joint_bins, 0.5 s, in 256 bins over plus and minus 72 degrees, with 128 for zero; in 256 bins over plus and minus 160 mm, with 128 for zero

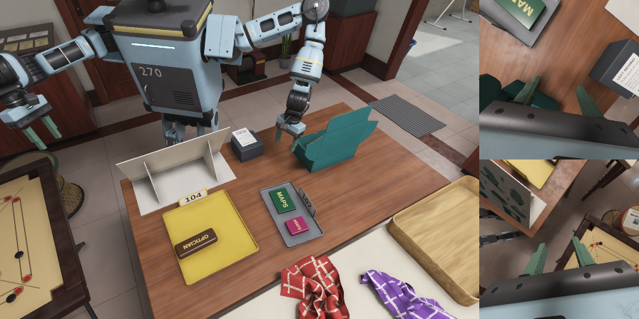R joints 93 31 -59 84 85 -100 -41, 540 -158 384, 12 26 -96, 99 0 13, 50. L joints 45 121 -90 128 89 -28 -28, 131 525 131, 12 -10 -99, -54 -84 2, 70. Torso joints 509. Base. Camera 976 546 916, -66 -17 -73, -24 97 -2

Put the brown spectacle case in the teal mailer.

128 128 128 128 128 128 128 115 131 103 149 130 111 106 136 162 128 128 128 128
